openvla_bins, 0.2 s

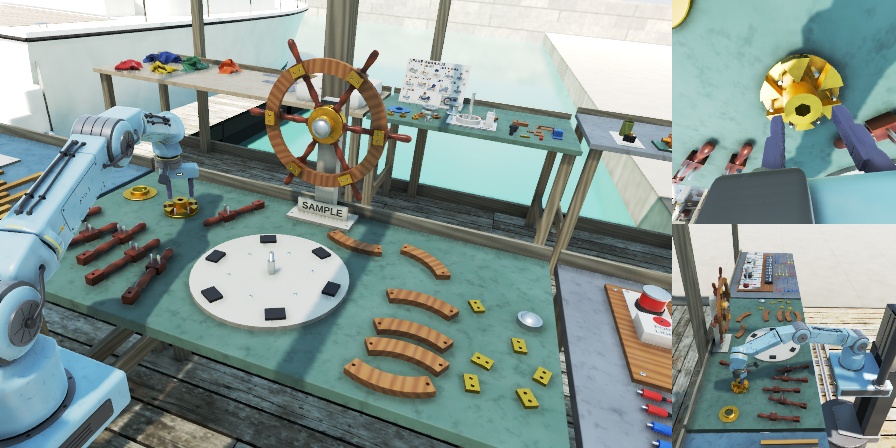R -480 -88 1320, -8 87 48, 92 -12 36, 48. Base. Camera 651, 8 -87 -48

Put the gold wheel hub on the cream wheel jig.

128 133 132 128 130 129 170 128 128 128
